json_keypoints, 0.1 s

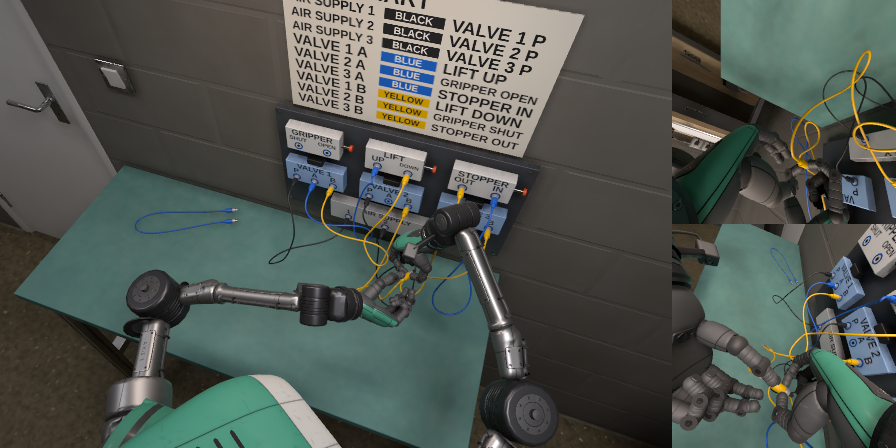R 574 -104 226, -25 -21 -95, 45 84 -30, 1, tips 19 35 106, 20 57 107, 7 45 63, -10 43 56, -22 41 51. L 535 -97 252, 88 -47 -2, 29 51 81, 29, tips 15 -25 125, 24 -69 125, 7 -69 125, -10 -40 66, -21 -39 60. Base. Camera 45 -133 1104, 56 21 -80, 34 -94 -1
{"right": {"points": [603.7, -79.0, 339.4, 568.9, -113.0, 229.3, 578.4, -95.2, 222.8], "thumb": [19.0, 34.9, 106.1], "index": [19.7, 56.9, 107.3], "middle": [6.8, 45.2, 63.0], "ring": [-10.1, 42.6, 56.0], "little": [-21.8, 41.4, 50.7]}, "left": {"points": [428.6, -40.8, 254.9, 541.6, -84.5, 272.0, 527.6, -109.4, 232.7], "thumb": [15.3, -25.3, 124.7], "index": [23.5, -68.6, 125.1], "middle": [6.6, -69.0, 125.2], "ring": [-9.7, -40.1, 66.2], "little": [-21.3, -39.2, 59.6]}, "base": [0.0, 0.0, 0.000]}

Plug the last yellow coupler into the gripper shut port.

{"right": {"points": [603.6, -78.8, 339.5, 568.9, -112.3, 229.1, 577.9, -95.5, 223.0], "thumb": [19.4, 43.2, 102.5], "index": [20.5, 49.3, 103.3], "middle": [6.8, 44.4, 62.7], "ring": [-10.6, 42.1, 56.6], "little": [-21.4, 41.4, 50.6]}, "left": {"points": [442.4, -39.6, 248.3, 555.4, -83.3, 265.7, 541.3, -108.3, 226.2], "thumb": [15.4, -25.4, 124.7], "index": [23.3, -67.9, 125.6], "middle": [6.6, -69.6, 124.8], "ring": [-9.8, -40.1, 65.7], "little": [-21.1, -39.2, 59.7]}}
